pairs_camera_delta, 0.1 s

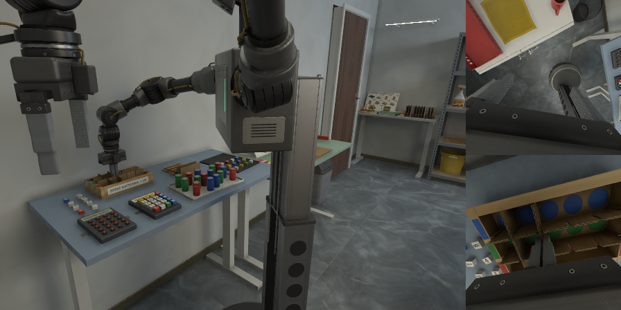R -551 100 1313, -1 96 29, 65 -22 73, 2. L -227 -6 390, -1 96 30, -18 -29 94, 110. Base. Camera 545, 1 -96 -30

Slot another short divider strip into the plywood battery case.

R: position x=+0 y=+1 z=+0 rotation rx=+0.1 ry=+0.0 rz=+0.0 grip=+20 | L: position x=-1 y=+0 z=+0 | base forward=+0 left=+0 turn_left=+0.0
